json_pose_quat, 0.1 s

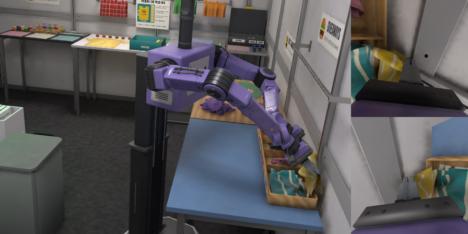R 707 -67 957, 72 25 -65, -58 -29 -76, 3. L 646 102 964, 76 31 -56, 52 21 83, 2. Base. Camera 887 -1567 1709, -45 81 -37, 86 50 6
{"right": {"position": [0.707, -0.067, 0.957], "rotation": [0.330, -0.761, 0.494, -0.260], "gripper": 0.003}, "left": {"position": [0.646, 0.102, 0.964], "rotation": [0.259, 0.494, 0.733, 0.389], "gripper": 0.002}, "base": [0.000, 0.000, 0.000]}

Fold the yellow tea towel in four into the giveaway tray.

{"right": {"position": [0.697, -0.072, 0.946], "gripper": 0.004}, "left": {"position": [0.634, 0.097, 0.953], "rotation": [0.259, 0.494, 0.733, 0.390], "gripper": 0.003}}
